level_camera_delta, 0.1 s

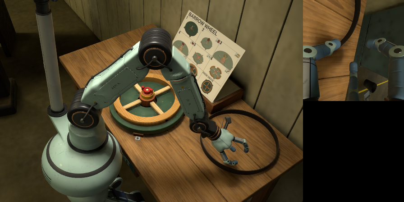R 353 1076 726, 70 71 -11, 29 -41 -86, 56, tips 0 -36 147, 31 18 146, -31 18 147. Base. Camera 1207, 0 73 69, 100 0 0

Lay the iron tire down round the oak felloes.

R500500500500500500499t500500500i500500500m500501500 B500472501
